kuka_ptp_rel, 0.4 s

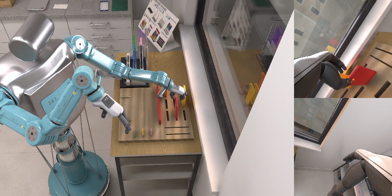R joints 96 6 -43 77 42 -115 44, 539 -73 606, 0 0 -100, 100 0 0, 96, tips 15 -12 123, 21 106 124, 4 106 125. L joints 28 29 -2 77 1 -73 21, 529 506 190, -10 22 -97, -87 -50 -2, 27, tips 14 -26 124, 21 -68 125, 4 -68 125. Torso joints 461. Base. Camera 989 -552 1466, -36 56 -75, 84 54 0

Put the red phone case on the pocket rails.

R: PTP_REL {A1 -0.01, A2 0.01, A3 -0.01, A4 -0.18, A5 -0.02, A6 0.13, A7 -0.11}
L: PTP_REL {A1 1.66, A2 -0.93, A3 -1.20, A4 -2.29, A5 -2.43, A6 0.21, A7 0.97}
L: GRIP(26.7)
